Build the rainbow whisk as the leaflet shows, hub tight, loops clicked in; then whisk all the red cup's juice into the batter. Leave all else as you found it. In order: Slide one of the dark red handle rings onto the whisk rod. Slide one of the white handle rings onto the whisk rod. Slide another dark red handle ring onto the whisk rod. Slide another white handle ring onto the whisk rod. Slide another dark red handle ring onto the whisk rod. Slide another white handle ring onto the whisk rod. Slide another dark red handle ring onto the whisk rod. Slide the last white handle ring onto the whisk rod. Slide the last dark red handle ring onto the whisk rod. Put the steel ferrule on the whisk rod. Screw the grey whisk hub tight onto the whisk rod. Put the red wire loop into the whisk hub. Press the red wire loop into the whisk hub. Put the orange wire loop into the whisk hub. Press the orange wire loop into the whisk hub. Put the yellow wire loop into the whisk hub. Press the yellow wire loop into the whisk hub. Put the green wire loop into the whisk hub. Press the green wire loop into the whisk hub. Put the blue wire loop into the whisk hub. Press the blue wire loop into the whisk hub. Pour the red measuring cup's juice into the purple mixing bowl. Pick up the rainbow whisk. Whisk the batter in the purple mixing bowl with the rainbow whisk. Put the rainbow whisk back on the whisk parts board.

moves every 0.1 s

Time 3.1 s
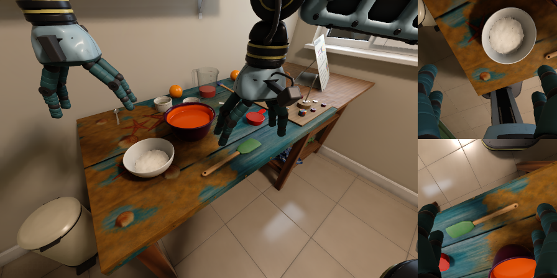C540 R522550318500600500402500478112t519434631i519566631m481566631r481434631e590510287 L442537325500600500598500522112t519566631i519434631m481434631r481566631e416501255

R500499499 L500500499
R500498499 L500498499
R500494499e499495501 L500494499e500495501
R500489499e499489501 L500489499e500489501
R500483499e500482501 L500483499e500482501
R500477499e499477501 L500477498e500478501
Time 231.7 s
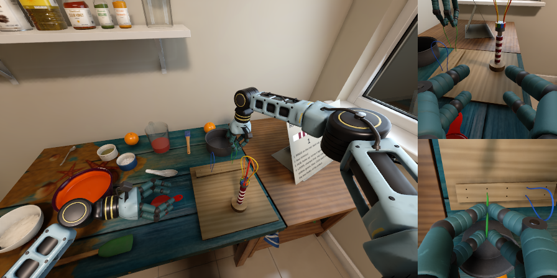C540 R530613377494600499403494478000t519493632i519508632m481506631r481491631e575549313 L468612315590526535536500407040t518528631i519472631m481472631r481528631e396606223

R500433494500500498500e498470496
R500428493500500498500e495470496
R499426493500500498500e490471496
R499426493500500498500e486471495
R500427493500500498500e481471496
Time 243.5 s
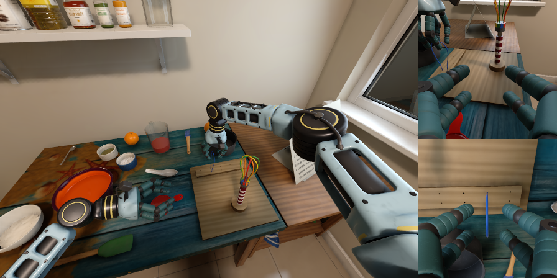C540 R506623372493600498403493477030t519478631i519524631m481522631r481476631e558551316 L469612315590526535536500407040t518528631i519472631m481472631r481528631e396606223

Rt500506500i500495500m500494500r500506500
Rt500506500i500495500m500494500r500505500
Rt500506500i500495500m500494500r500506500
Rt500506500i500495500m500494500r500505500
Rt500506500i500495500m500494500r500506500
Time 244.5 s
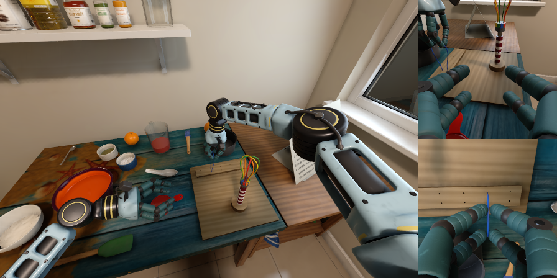C540 R506623372493600498403493477001t519493632i519510631m481509632r481492631e558551316 L469612316590526535536500407040t518528631i519472631m481472631r481528631e396606223

Rt500500499i500495500
Rt500505498i500497498m500493497r500503498
Rt500506498i500496498m500491497r500505497
hold
hold
Ri500495498
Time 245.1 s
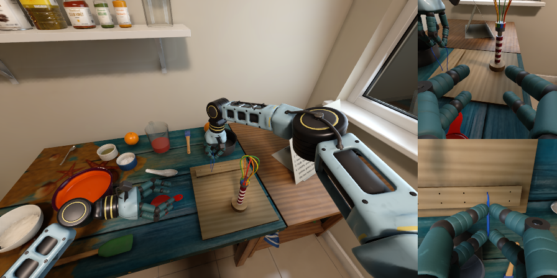C540 R506623372493600498403493477000t519494631i519509631m481508632r481494631e558551316 L469612316590526535536500407040t518528631i519472631m481472631r481528631e396606223

R500498499
R501493499
R501485499
R502475498
R502465497
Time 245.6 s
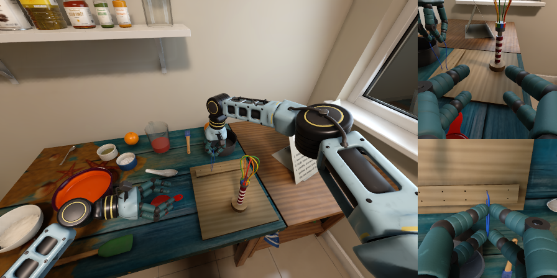C540 R506617372493600498403493477000t519495631i519509631m481508632r481493631e559549315 L469612315590526535536500407040t518528631i519472631m481472631r481528631e396606223

R502452497500501499500
R503441496500500498500e500473496
R503433495500500498500e498468494
R502429494500500498500
R502428494500500498500
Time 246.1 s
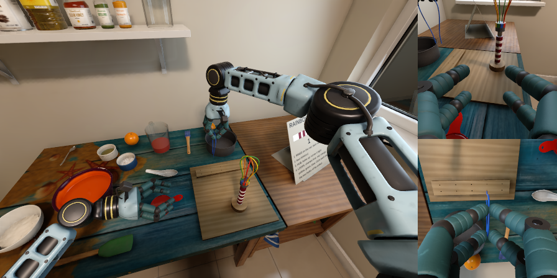C540 R507590370495600499403495478000t519495631i519509631m481507632r481493631e560537313 L469612316590526535536500407040t518528631i519472631m481472631r481528631e396606223

R502427494500500497500
R503427494
R503428493501501498500e478473489
R506431488501508498500e483471487
R511435481500517498500
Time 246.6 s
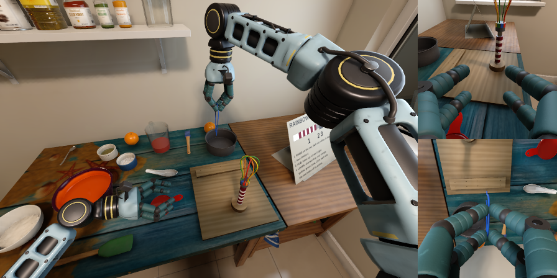C540 R508558367498600500401498483000t519495631i519509631m481507632r481493631e555525309 L469612315590525535536500407040t518528631i519472631m481472631r481528631e396606223

R517448470500530498500
R523464462500540499500
R527481458500548499500e548481484
R528493457499551500500e549486482
R527500457498551500500e547490481
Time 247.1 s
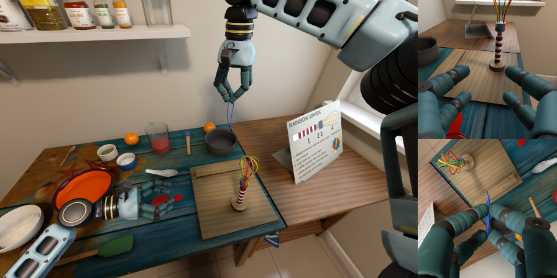C540 R518546351500600501411499546000t519495631i519509631m481507632r481493631e569515302 L468612316590526535536500407040t518528631i519472631m481472631r481528631e396606223

R525502458498550500500e543493480
R522502463499544500500e535495482
R518503470499535500500e527498485
R511502481499522500500
hold
